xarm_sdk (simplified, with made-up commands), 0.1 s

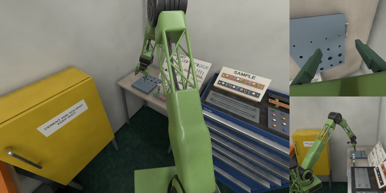R 942 146 113, 34 19 -92, 48 81 34, 90. Base. Head -5 44. Camera 22 187 741, 72 -6 -69, -9 -100 0
arm.set_servo_cartesian([942.1, 146.1, 113.3, 159.7, 10.6, 145.5])
arm.set_gripper_position(732)
base.move(0.0, 0.0, 0.0)
head.move(-5.2, 44.0)

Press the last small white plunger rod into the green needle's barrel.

arm.set_servo_cartesian([953.8, 158.6, 106.1, 163.9, 11.1, 161.6])
base.move(-0.1, 0.1, 0.0)
